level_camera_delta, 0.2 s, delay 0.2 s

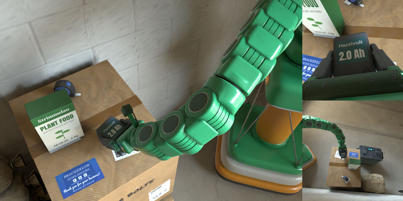R -114 756 464, -62 61 50, 63 1 78, 80. Camera 1608, 0 79 62, 100 0 0

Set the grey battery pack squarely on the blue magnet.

R473499473500464499493
